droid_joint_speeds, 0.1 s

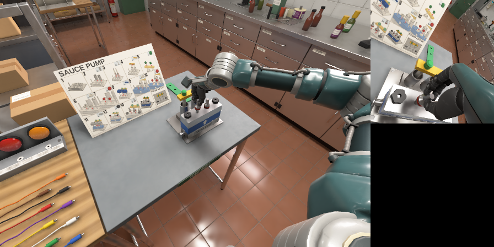R joints 92 69 -97 108 59 -57 52, 572 -280 1025, 2 1 -100, 100 -4 2, 4, tips 15 34 124, 25 54 126, 6 51 125, -10 43 56, -22 42 51. Torso joints 751. Base. Head -23 49. Camera 125 -36 1470, 61 -26 -75, -39 -92 0

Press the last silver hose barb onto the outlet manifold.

[-0.04, 0.01, -0.01, 0.03, -0.08, 0.05, 0.06, 1.00, 0.000, 0.000, 0.000, 0.000, 0.000, 0.000, 0.000, 0.000, 0.000, 0.000, 0.000, 0.000, 0.000, 0.000, 0.000, 0.000, 0.000, 0.000, 0.00, 0.00, 0.00]
